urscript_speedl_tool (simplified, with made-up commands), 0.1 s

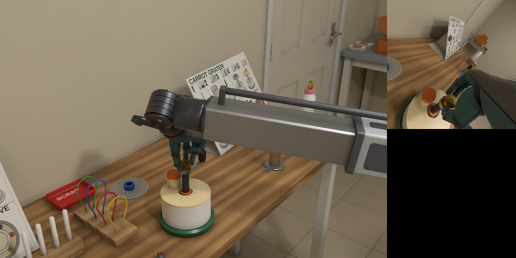R -33 568 961, 0 100 0, 50 0 87, 27, tips 14 25 122, 24 67 123, 6 68 123, -8 28 65, -17 31 57. Base. Camera 1635, -1 44 90, 100 2 0

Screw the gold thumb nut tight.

speedl(in_tool([0.000, 0.000, 0.000, -0.02, 0.01, -2.19]), a=5)
rq_move(162)
set_thumb([0.000, 0.000, 0.000])
set_index([0.000, 0.000, 0.000])
set_middle([0.000, 0.000, 0.000])
set_ring([0.000, 0.000, 0.000])
set_little([0.000, 0.000, 0.000])
set_base([0.000, 0.000, 0.00])
